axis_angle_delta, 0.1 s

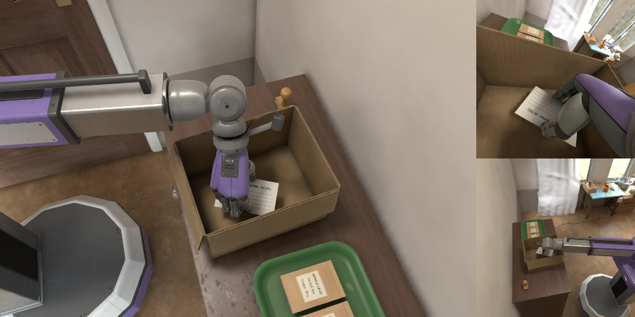R 674 -240 80, 23 4 -97, -44 -89 -14, 54, tips 16 11 123, 21 78 123, 4 82 123, -13 81 119, -28 78 107. Camera 575 -546 816, 12 47 -87, 96 -28 -2

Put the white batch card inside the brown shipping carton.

position: -0.1 -0.1 -3.5; rotation: -0.72 -0.26 -0.64 0.1; gripper: 3.9; thumb: -0.1 0.3 -0.1; index: 0.0 0.0 0.0; middle: 0.0 -0.3 0.0; ring: 0.0 -0.1 0.0; little: 0.0 0.0 0.0
